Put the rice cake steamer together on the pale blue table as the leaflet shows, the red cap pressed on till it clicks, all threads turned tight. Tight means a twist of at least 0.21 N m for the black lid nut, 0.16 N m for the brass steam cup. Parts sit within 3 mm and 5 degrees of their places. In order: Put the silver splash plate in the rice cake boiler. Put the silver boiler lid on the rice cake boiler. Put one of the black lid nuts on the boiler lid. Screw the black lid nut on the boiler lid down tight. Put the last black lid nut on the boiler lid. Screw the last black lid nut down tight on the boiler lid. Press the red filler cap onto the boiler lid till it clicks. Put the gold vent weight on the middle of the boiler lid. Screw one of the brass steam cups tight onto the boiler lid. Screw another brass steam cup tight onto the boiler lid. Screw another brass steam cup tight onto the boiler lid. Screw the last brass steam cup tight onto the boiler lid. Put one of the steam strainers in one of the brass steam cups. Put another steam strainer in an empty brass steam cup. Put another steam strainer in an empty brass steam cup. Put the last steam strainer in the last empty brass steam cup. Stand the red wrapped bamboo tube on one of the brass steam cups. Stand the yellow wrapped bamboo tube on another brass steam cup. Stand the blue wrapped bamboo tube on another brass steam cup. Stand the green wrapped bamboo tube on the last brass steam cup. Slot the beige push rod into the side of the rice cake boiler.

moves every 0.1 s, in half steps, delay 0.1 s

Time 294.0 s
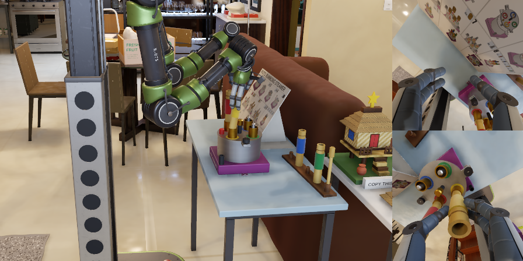C520 R538618649490599509468505405023t500478645i512519646m488519646e473605587 L550622735500600501577501436045t500532646i512470647m488469647e471603703

R490504511487500492500
R490504511489500492500
R488506510489500492500
R490506511489500492500
R491508507493500493500
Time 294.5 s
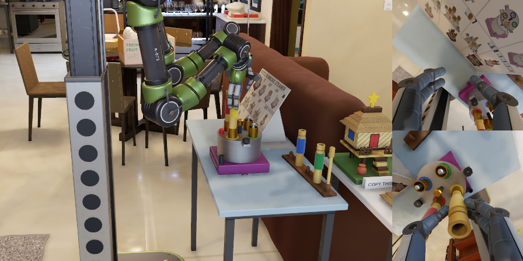C520 R536619651495600500468499405023t500478645i512519646m488519646e473605589 L550622735500600501577501436045t500532646i512470647m488469647e471603703

R493510503
R496512499498500498500
R498512498
R498510498
hold
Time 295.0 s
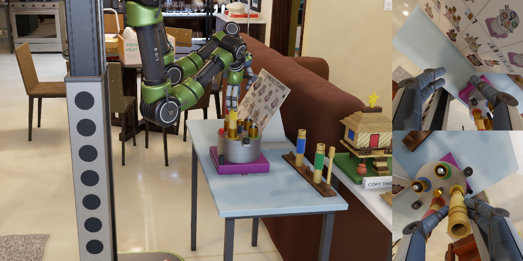C520 R536622652498600496468496405023t500478645i512519646m488519646e472605589 L550622735500600501577501436045t500532646i512470647m488469647e471603703

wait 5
R498500500
hold
hold
hold
Rt500512496i500490497m500489496
Rt500505499i500496499m500496499
Rt500499500i500501500m500501500
R498498498t500498500i500502500m500502500
R498484498t500497500i500503500m500503500
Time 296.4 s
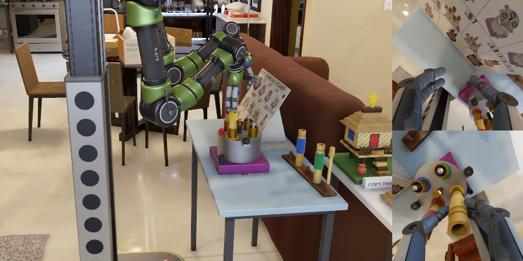C520 R536622653498600496468496405027t500477645i512521646m488521647e472605589 L550622735500600501577501436045t500532646i512470647m488469647e471603703

R498466498t500496500i500504500m500504500
R501442496500502500500t500489500i500512500m500512500
R507428495498504500500t500487500i500515500m500515500
R526432490496508501500
R549450483496512501500
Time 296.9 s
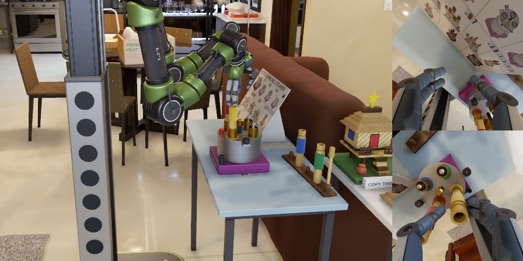C520 R536613652498600496467496406051t500465645i512534647m488533647e477604593 L550622735500600501577501436045t500532646i512470647m488469647e471603703

R582476482496518501500
R608498484498522500500
R623516490502524498500
R626528496505524497500
R625540502503524496500
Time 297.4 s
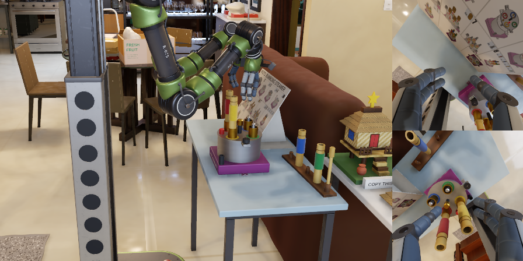C520 R556611649497600495454494411059t500462645i512538646m488537647e489600598 L550622735500600501577501436045t500532646i512470647m488469647e471603703

R624546508500522498500
R624552512500520498500
R621556516500520498500
R618560520501518496500
R614564521501518496500
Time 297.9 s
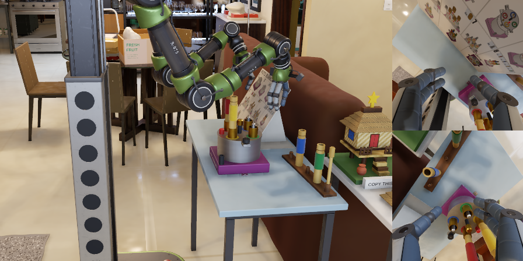C520 R582621652496600496441494419059t500462645i512538646m488538647e503594602 L550622735500600501577501436045t500532646i512470647m488469647e470603703

R604566521501516496500
R590564521500512498500
R564556518500508498500
R539546512500506498500
R517528507
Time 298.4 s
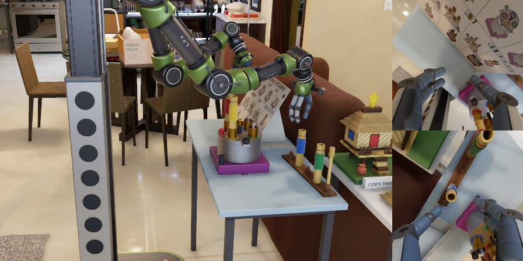C520 R600633656495600496434494425059t500462645i512538646m488538647e514586606 L550622735500600501577501436045t500532646i512470647m488469647e470603703

R506514501
hold
R498500498
hold
hold
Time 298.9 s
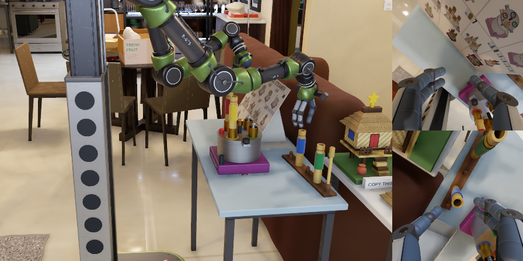C520 R603637656496600496433494426059t500462645i512538646m488538647e516585607 L550622735500600501577501436045t500532646i512470647m488469647e470603703

R498512500t500505500i500495500m500495500
R496528499
R496548499i500495500m500495500
R496560497t500505500i500495500m500495500
R498568498i500495500m500495500
R498568498t500504500i500495500m500495500
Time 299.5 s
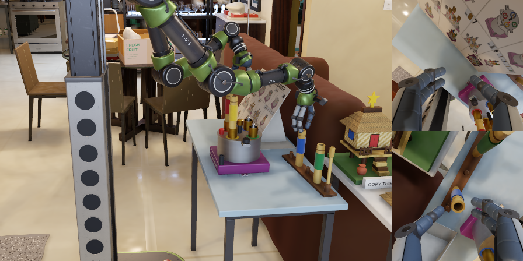C520 R603644657496600496433494426048t500467645i512532646m488532647e515585607 L550622735500600501577501436045t500532646i512470647m488469647e470603703

R498558498t500504500i500495500m500495500
R498546498t500504500i500495500m500495500
R496528497t500504500i500495500m500495500
Rt500504500i500495500m500495500
Rt500504500i500495500m500495500
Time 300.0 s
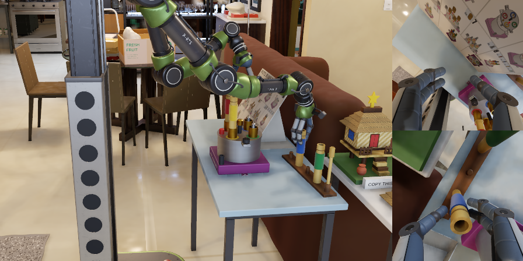C520 R603656657496600496433494426033t500474645i512524646m488524647e517584608 L550622735500600501577501436045t500532646i512470647m488469647e470603703

Rt500504500i500495500m500495500
Rt500504500i500495500m500495500
Rt500500501i500499500m500499500
Rt500506498i500496498m500495498
Rt500513495i500491496m500490496
Rt500517493i500488496m500487495
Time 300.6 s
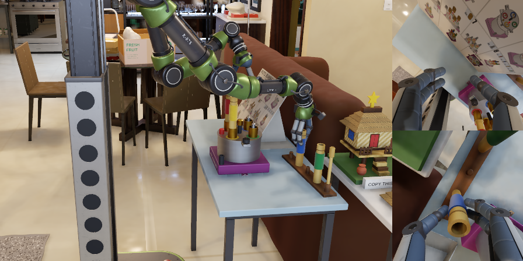C520 R603656657496600496433494426026t500477645i512520646m488520647e516584608 L550622735500600501577501436045t500532646i512470647m488469647e470603703

hold
Ri500487496
Rt500515495m500487496
hold
hold
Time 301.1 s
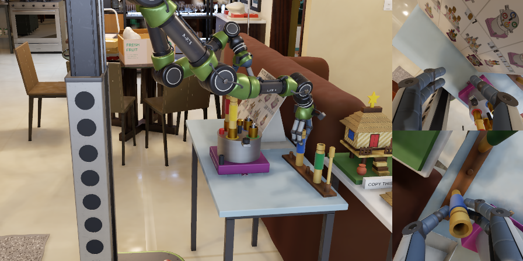C520 R603656657496600496433494426024t500479644i512520646m488520646e516584608 L550622735500600501577501436045t500532646i512470647m488469647e470603703

R500496498
hold
hold
hold
R498480498
R496460499
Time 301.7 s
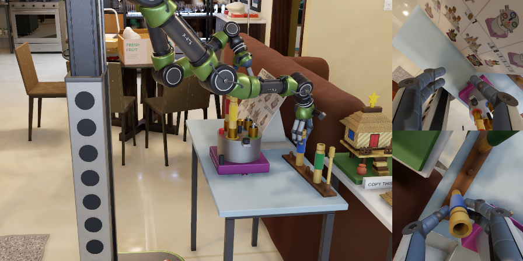C520 R603656657496600496433494426024t500479644i512520646m488520646e517584608 L550622735500600501577501436045t500532646i512470647m488469647e470603703

R496434499500498500500
R490416501500496500500
R472406510497490504500
R450404521495482507500
R428406534494476511500
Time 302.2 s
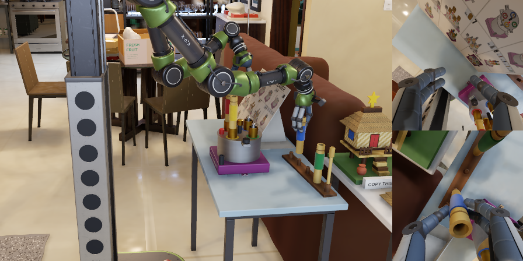C520 R601641658496600495435494424024t500479644i512520646m488520646e515586607 L550622735500600501577501436045t500532646i512470647m488469647e470603703

R413410540492470513500
R404412544492466515500
R400414546492464515500
R400414548493464517500
R398418548495464518500
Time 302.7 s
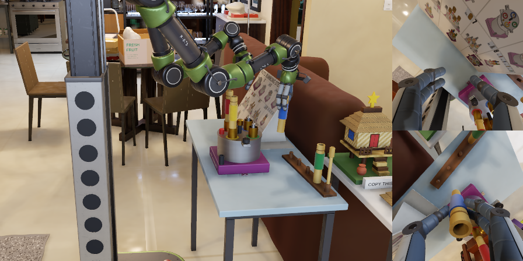C520 R583623667489599488455485412024t500479644i512520646m488520646e511587611 L550622735500600501577501436045t500532646i512470647m488469647e470603703

R398424548495466518500
R398432548495468518500
R409452541496474516500
R424474533498480512500
R448502521499488508500
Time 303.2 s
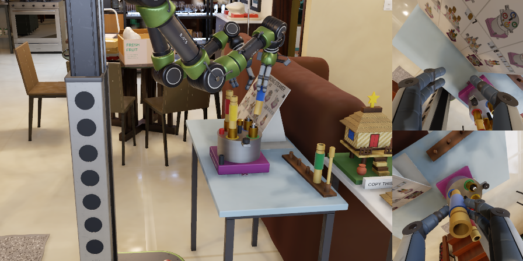C520 R563609676482597482477478405024t500479644i512520646m488520646e508585618 L550622735500600501577501436045t500532646i512470647m488469647e470603703

R470520510
R488522502
R494514499
hold
hold
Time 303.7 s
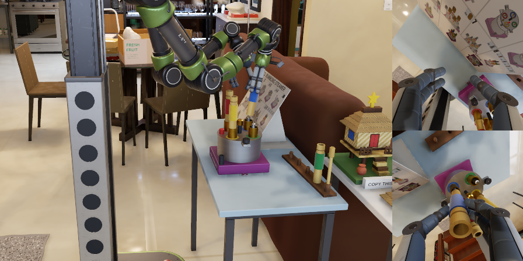C520 R558612679480596481481477404024t500479644i512520646m488520646e505586619 L550622735500600501577501436045t500532646i512470647m488469647e470603703

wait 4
R498500498
R497506495m500486495
R495510495
R495512495
R495512495500500500500
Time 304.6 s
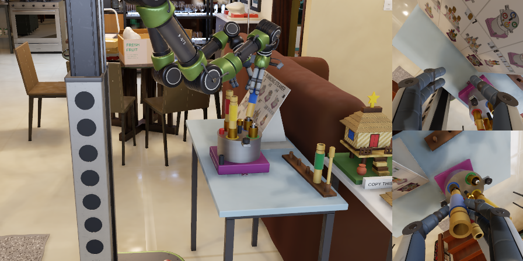C520 R558613679480596481481477404024t500479644i512520646m488520646e505587619 L550622735500600501577501436045t500532646i512470647m488469647e470603703

R495512495
R495512495
R495510495
R495510495
R494506497
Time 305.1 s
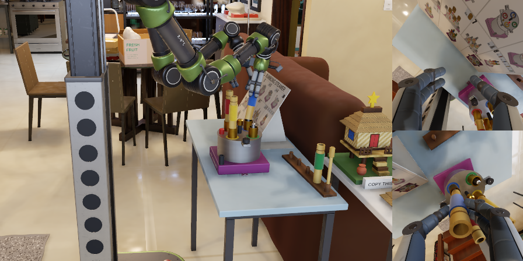C520 R557616678480596481481477404024t500479644i512520646m488520646e504588618 L550622735500600501577501436045t500532646i512470647m488469647e470603703

hold
R500500500
R504500503
R504502501502500498500
R498506498503500496500
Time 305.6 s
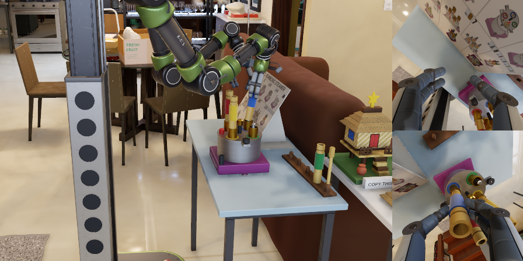C520 R557617678480596481481477404024t500479644i512520646m488520646e504588618 L550622735500600501577501436045t500532646i512470647m488469647e470603703

R493508493505500493500
R487506490507500491500
R485502490510500489500
R485502490510500487500
R486502488510500487500
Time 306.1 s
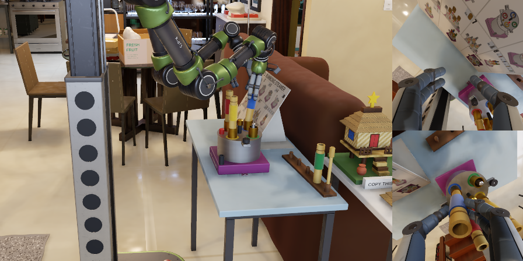C520 R556618677486598486480483403024t500479644i512519646m488519646e500592614 L550622735500600501577501436045t500532646i512470647m488469647e470603703

R486504488508500487500
R486504488508500489500
R485504490508500489500
R488506488508500489500
R489506490507500491500
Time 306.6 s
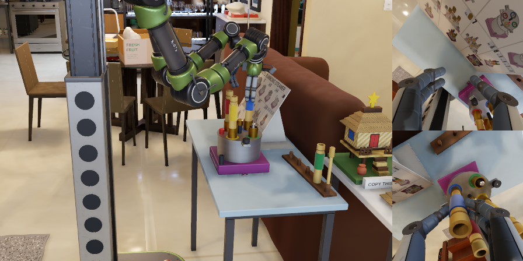C520 R553620676495600492479491403024t500479644i512519646m488519646e494596609 L550622735500600501577501436045t500532646i512470647m488469647e470603703

R491510493
R495510495
R496514497
R498510498
hold
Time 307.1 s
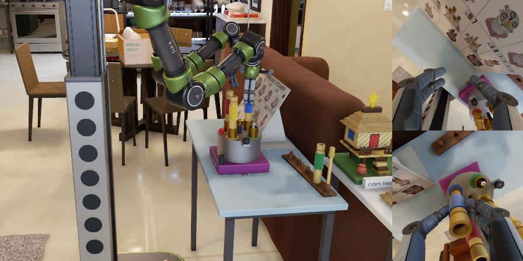C520 R552622675497600493479493403024t500479644i512519646m488519646e491597607 L550622735500600501577501436045t500532646i512470647m488469647e470603703

hold
Rt500513496i500488497m500487496
Rt500506498i500495498m500494498
Rt500499500i500501500m500501500
R498496498t500498500i500502500m500502500
R498482498t500498500i500503500m500503500
R498462498t500497500i500504500m500504500
R500434498500506498500t500492500i500508500m500509500
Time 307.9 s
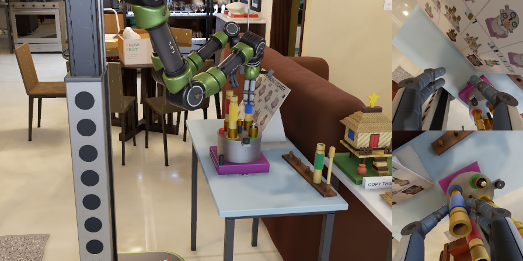C520 R553621675497600494479493402029t500476645i512522646m488522647e492597608 L550622735500600501577501436045t500532646i512470647m488469647e470603703

R505418495500510500500t500493500i500508500
R522418487500518498500t500495501
R542430474500524498500
R566458453500532498500
R585484434500534500500
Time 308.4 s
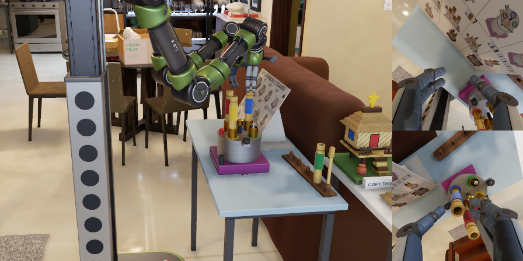C520 R557606673497600494468494405045t500468646i512531646m488531647e498594611 L549622735500600501577501436045t500532646i512470647m488469647e470603703

R595510419500536500500
R598528411500534498500
R594540409498532498500
R590548408498528498500
R588554408500526498500
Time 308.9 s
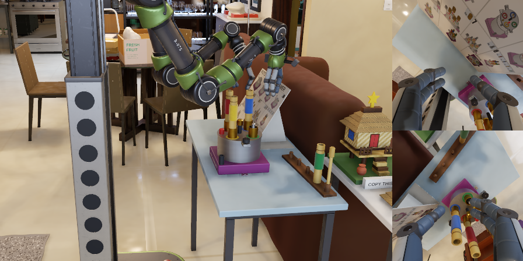C520 R577610656496600495446494416046t500468646i512531646m488531647e504593604 L550622735500600501577501436045t500532646i512470647m488469647e470603703

R588558408500524498500
R586560408500522498500
R584560407501520496500
R582562409501518496500
R582562411500516498500
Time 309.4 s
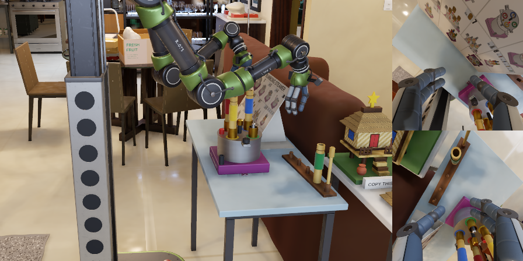C520 R593621639495600496434494425046t500468646i512531646m488531647e508592598 L550622735500600501577501436045t500532646i512470647m488469647e470603703

R579558417500514498500
R572554424500512498500
R553546441500510498500
R536538461500508498500
R517524478
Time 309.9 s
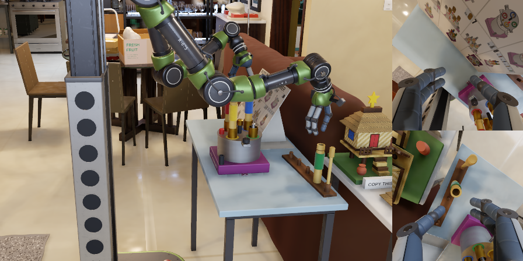C520 R609633622495600496427494432046t500468646i512531646m488531647e515589593 L550622735500600501577501436045t500532646i512470647m488469647e470603703

hold
hold
hold
hold
R498512500
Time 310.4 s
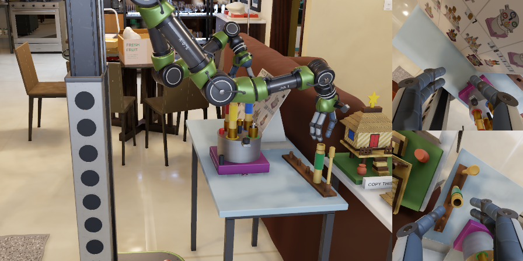C520 R612637620496600496425495434046t500468646i512531646m488531647e516588592 L549622735500600501577501436045t500532646i512470647m488469647e470603703

R498528500
R498548500
R498560500
R498568500
R498568500
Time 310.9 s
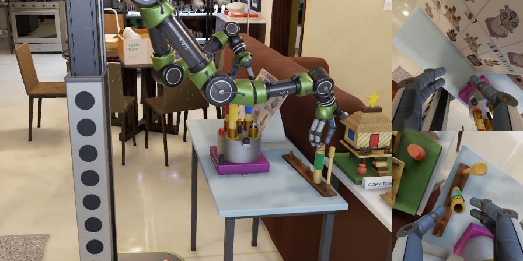C520 R612645620496600496425494434046t500468646i512531646m488531647e516588592 L550622735500600501577501436045t500532646i512470647m488469647e470603703

R496558497
R496546497
R496528497
hold
hold
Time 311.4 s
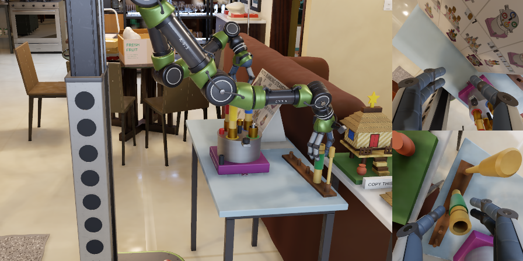C520 R612656620496600496425495434046t500468646i512531646m488531647e516588592 L550622735500600501577501436045t500532646i512470647m488469647e470603703

hold
Rt500504500i500496500m500496500
Rt500505500m500495500
Rt500505500i500495500m500495500
R498498500t500505500i500496500m500495500
Rt500505500i500496500m500495500
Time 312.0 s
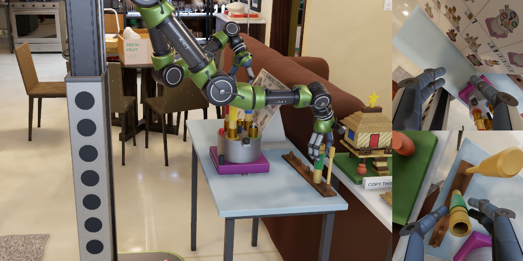C520 R612656620496600496425495434036t500473646i512527646m488526647e516588592 L550622735500600501577501436045t500532646i512470647m488469647e470603703

Rt500505500i500496500m500495500
Rt500505500i500496500m500495500
Rt500503500i500496500m500498500
Rt500500499i500496501m500500499
Rt500504499i500499500m500497499
Rt500511496i500494498m500491498
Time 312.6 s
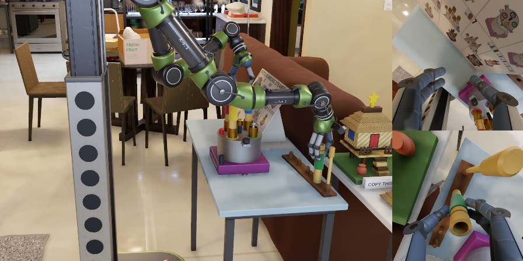C520 R612656620496600496425495434027t500477646i512521647m488522647e516588592 L550622735500600501577501436045t500532646i512470647m488469647e470603703

Rt500515495i500492497m500489497
Rt500513496
Ri500491497
Rt500511496
Rm500489497
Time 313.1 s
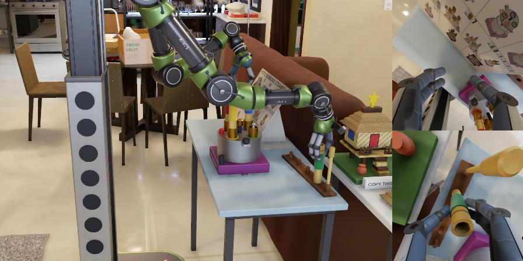C520 R612656620496600496425495434024t500480645i512521647m488521647e516588592 L550622735500600501577501436045t500532646i512470647m488469647e470603703

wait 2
R498482498
R498462498
R498436500
R491420503502496500500
R474414512504490503500
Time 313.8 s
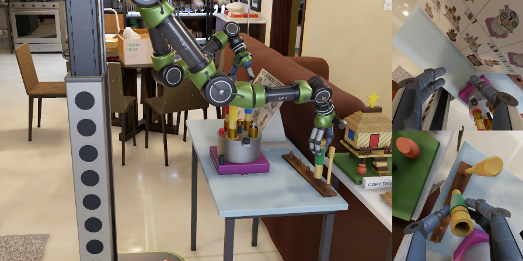C520 R612649620496600496425495434024t500480645i512521646m488521647e516589592 L550622735500600501577501436045t500532646i512470647m488469647e470603703

R454416522505484505500t500512496i500490497
R430420534507478507500t500514495i500489496m500487496
R415422544507474507500t500516494i500487495m500486495
R406422551509470507500
R401424554511468508500
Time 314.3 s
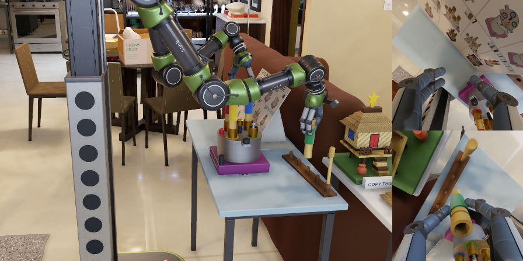C520 R600632626494600500435496424024t500480645i512521646m488521646e511592592 L550622735500600501577501436045t500532646i512470647m488469647e470603703

R399426554513468508500
R399426556513470508500
R397428555513470508500
R397430555511472508500
R397436555511474508500
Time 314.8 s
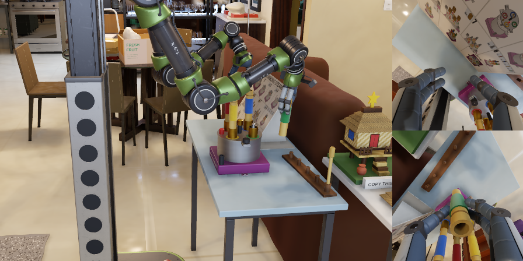C520 R578615640489599507455501411024t500480645i512521646m488521646e502596594 L550622735500600501577501436045t500532646i512470647m488469647e470603703

R401444554511476508500
R410462547509480505500
R426482538507484505500
R450506525506490503500
R472522514504494503500
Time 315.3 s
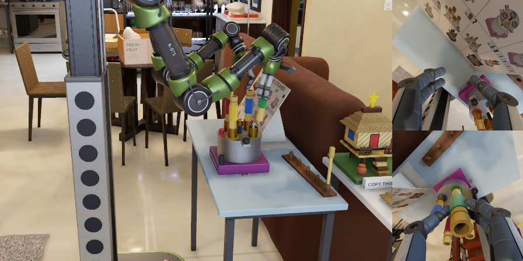C520 R562608649485598511467505406024t500480645i512521646m488521646e497598596 L550622735500600501577501436045t500532646i512470647m488469647e470603703

R487522504
hold
hold
hold
hold
hold
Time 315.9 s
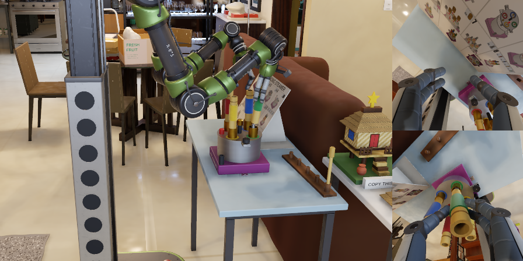C520 R559612650484598512469506405024t500480645i512521646m488521646e494599595 L550622735500600501577501436045t500532646i512470647m488469647e470603703

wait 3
R498500500
R496504499
R496510501
R494512501
R494512501
R494512501
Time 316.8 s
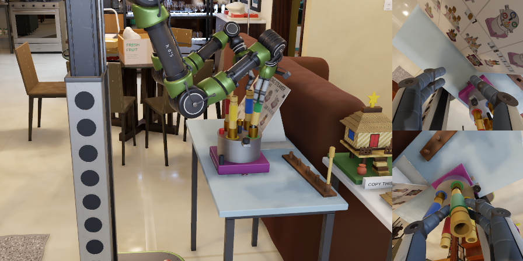C520 R559613651484598512469506405024t500480645i512521646m488521646e493600595 L550622735500600501577501436045t500532646i512470647m488469647e470603703

R495512503
R495512503
R496510501
R496506499
hold
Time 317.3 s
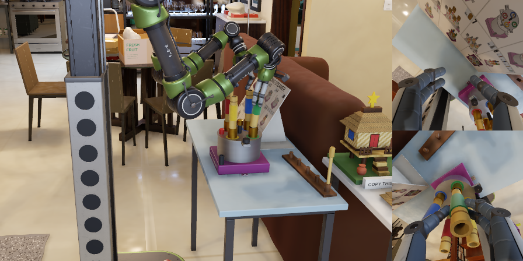C520 R558616651484598512469506405024t500480645i512521646m488521646e492600595 L550622735500600501577501436045t500532646i512470647m488469647e470603703

R499500496
R501500494
R501504494
R501506496498500498500
R496508501495500495500
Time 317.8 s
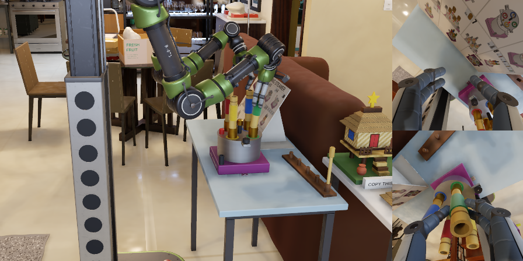C520 R559617651484598512469506405024t500480645i512521646m488521646e492600594 L550622735500600501577501436045t500532646i512470647m488469647e470603703

R493506507491500493500
R488504510489500492500
R488502510489500492500
R488502510489500492500
R488504510489500492500
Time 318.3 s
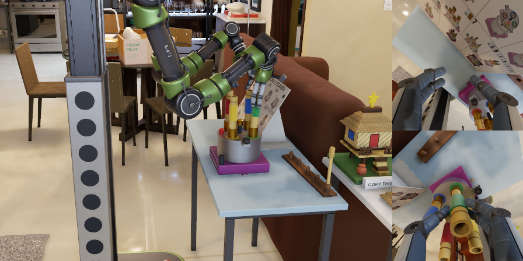C520 R557618653489599504469501405024t500480645i512521646m488521646e490601596 L550622735500600501577501436045t500532646i512470647m488469647e470603703

R488506510489500492500
R491506509489500492500
R491506509489500490500
R491506507
R493510505495500495500
